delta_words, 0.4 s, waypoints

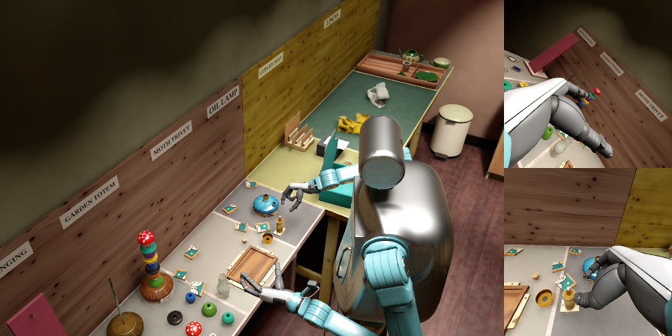R 131 1323 1443, -48 81 -34, -58 0 82, 24, tips 15 20 124, 15 74 125, 6 44 74. L 11 1162 960, -36 -7 93, 93 0 36, 96, tips 15 12 123, 21 -106 124, 4 -106 125. Base. Camera 1458, -1 61 79, 100 1 0

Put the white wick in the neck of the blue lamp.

R left 26 down 42 near 19 close 9t500507500i500494500m500500500 L right 0 B500500500
